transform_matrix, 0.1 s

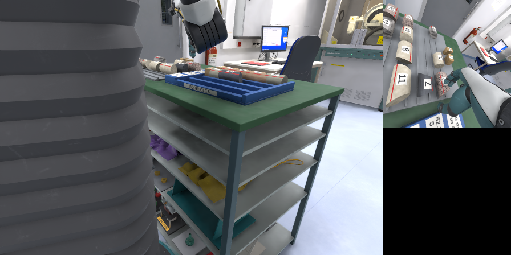R 523 -410 980, 1 -1 -100, 97 -23 1, 51, tips 15 14 124, 24 79 126, 6 80 126, -10 40 66, -21 39 60. Base. Camera -456 -149 1060, 88 -23 -41, -25 -97 1
matrix: 0.226 0.974 0.012 0.523 0.974 -0.226 -0.008 -0.410 -0.005 0.014 -1.000 0.980; gripper: 0.051; thumb: 0.015 0.014 0.124; index: 0.024 0.079 0.126; middle: 0.006 0.080 0.126; ring: -0.010 0.040 0.066; little: -0.021 0.039 0.060
base: 0.000 0.000 0.000

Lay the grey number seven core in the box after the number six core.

matrix: 0.545 0.839 0.017 0.534 0.839 -0.544 -0.019 -0.404 -0.007 0.025 -1.000 0.978; gripper: 0.050; index: 0.024 0.080 0.126; middle: 0.007 0.080 0.126
